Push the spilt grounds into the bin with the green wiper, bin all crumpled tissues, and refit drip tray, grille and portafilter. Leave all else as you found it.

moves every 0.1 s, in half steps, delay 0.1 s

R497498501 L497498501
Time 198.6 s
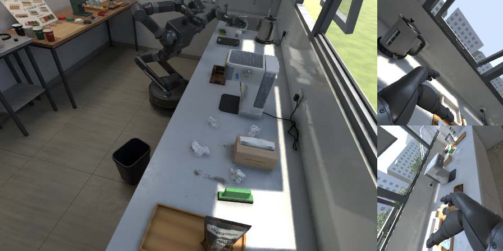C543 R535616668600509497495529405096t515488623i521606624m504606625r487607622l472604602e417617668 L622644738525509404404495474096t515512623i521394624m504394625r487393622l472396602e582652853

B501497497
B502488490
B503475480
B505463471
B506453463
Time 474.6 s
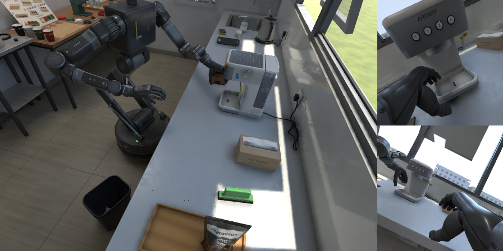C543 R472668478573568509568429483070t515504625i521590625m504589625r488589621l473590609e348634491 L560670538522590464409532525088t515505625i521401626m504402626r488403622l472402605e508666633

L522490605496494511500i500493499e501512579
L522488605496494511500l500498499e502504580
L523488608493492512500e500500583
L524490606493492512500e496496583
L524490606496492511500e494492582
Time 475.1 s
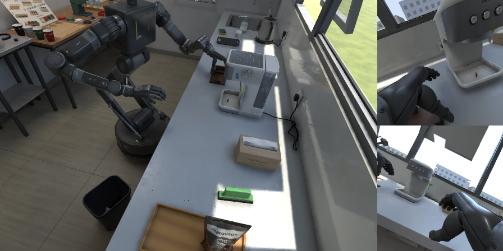C543 R472668478573568509568429483070t515504625i521590625m504589625r488589621l473590609e348634491 L565667567515590460404523517096t515512623i521394624m504393626r487394622l472396602e508667656

L523490608496492511500e492488581
L523490608494492510500e489484584
L524488606494492510500
L525490605496494511500
L528494604497496510500
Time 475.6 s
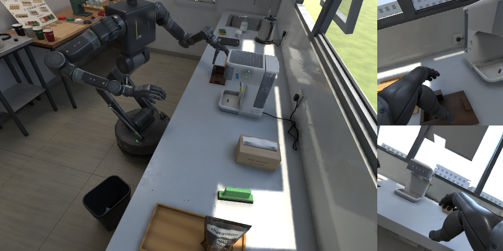C543 R472668478573568509568429483070t515504625i521590625m504589625r488589621l473590609e348634491 L571665596509589456401514509096t515512623i521394624m504393626r487394622l472396602e505662678

L534502601500500507500
L541508597504506505500
L546514593509512501500
L551520592512514500500
L553522588513516498500
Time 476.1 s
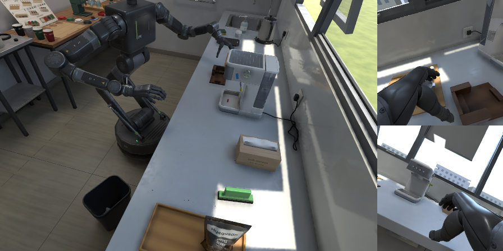C543 R472667478573568509568429483070t515504625i521590625m504589625r488589621l473590609e348634491 L582667623503592460402510516096t515512623i521394624m504393626r487394622l472396602e501653695

L555522589513516498500
L554522591513516498500
L552522590513518498500
L552522590514518496500
L553522588514516496500
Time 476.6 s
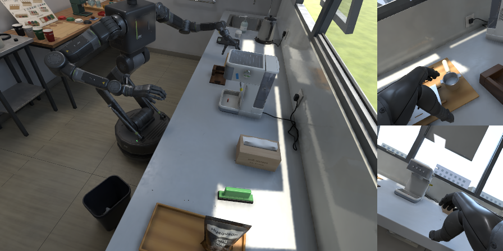C543 R472667478573568509568429483070t515504625i521590625m504589625r488589621l473590609e348634491 L597674648499596471406509533096t515512623i521394624m504393626r487394622l472396602e504645698

L551520585513516498500
L544520576513516498500
L534514557510512499500
L523510536507508500500
L511504518
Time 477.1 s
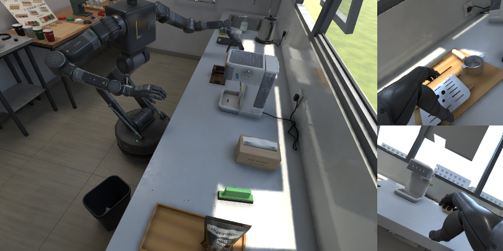C543 R472667478573568509569429483070t515504625i521590625m504589625r488589621l473590609e348634491 L607679666496598479411506545096t515512623i521394624m504393626r487394622l472396602e512641692

hold
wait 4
L501498498
hold
hold
hold
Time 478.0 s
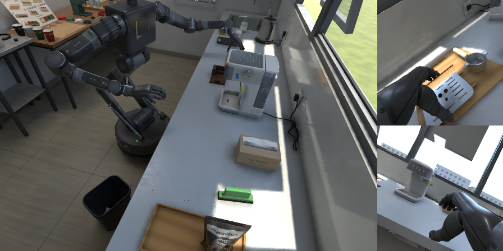C543 R472667478573568509568429483070t515504625i521590625m504589625r488589621l473590609e348634491 L607679667497598480411506546096t515512623i521394624m504393626r487394622l472396602e512641692

hold
Li501496498m500493499r500494498l498497498
Lt501507498i502488495m500492499r500492497l497494496
Li502487494
Li501490495
Ll498496497
hold
Ll499497498
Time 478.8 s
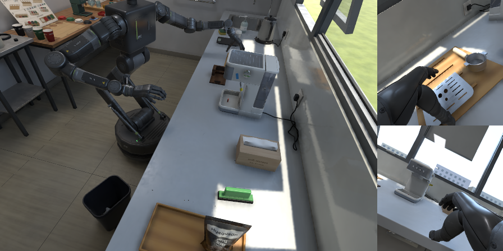C543 R472667478573568509568429483070t515504625i521590625m504589625r488589621l473590609e348634491 L607679667497598480411506546096t516519620i523384619m504386625r487386619l469391599e512641692

hold
hold
L501506498i500496497
L502512497
L504524498
L506532497500498500500
